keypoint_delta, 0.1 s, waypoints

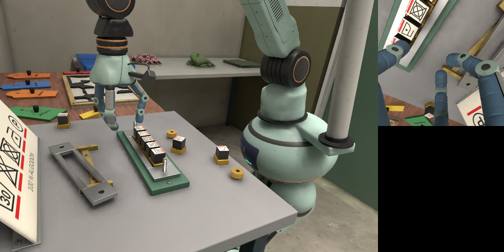R -145 234 540, 1 100 2, -84 2 -54, 43, tips 0 -54 147, 15 8 147, -15 9 146. Base. Camera 323, 3 39 92, 100 -8 0

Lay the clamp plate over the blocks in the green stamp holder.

R453529432494500499505499499t500500500i501501500m500500500 B500501500
